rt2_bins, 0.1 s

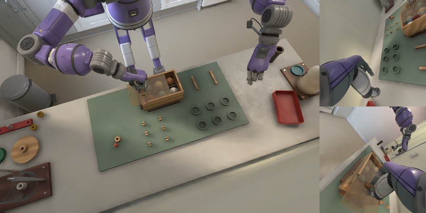R 485 -79 106, 32 3 -95, 4 100 4, 3, tips 15 34 124, 16 59 126, 6 46 62, -10 43 56. L 617 362 177, 24 20 -95, -64 76 0, 25, tips 16 -19 124, 15 -74 125, 6 -43 74, -10 -40 66. Base. Camera 888 -88 825, -38 8 -92, 30 95 -4

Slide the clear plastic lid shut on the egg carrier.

0 128 137 128 128 128 128 255 128 128 128 128 128 128 128 128 128 128 128 128 128 128 128 128 128 128 189 128 128 128 128 128 128 128 128 128 128 128 128 128 128 128
